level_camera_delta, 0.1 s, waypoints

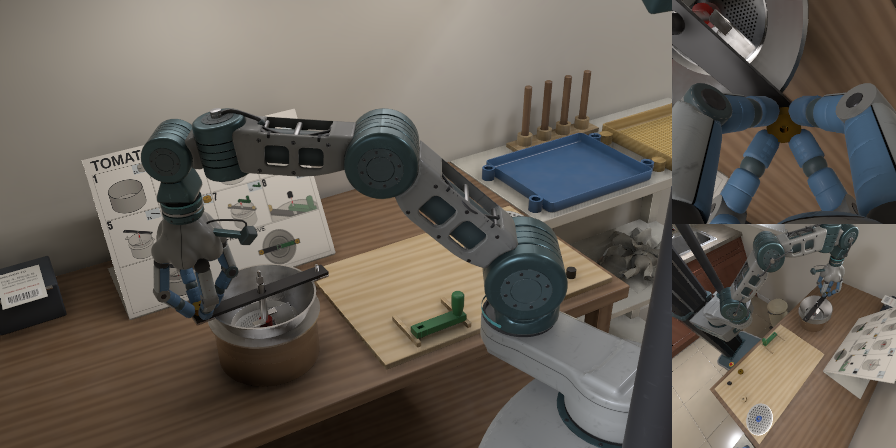R -252 710 954, 0 100 0, -87 0 -50, 19, tips 0 -19 156, 19 0 157, 0 19 157, -19 0 156. Camera 861, -3 52 85, 100 6 0

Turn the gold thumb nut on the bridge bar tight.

R501499500500606500486t500516491i476500486m500474485r524500486
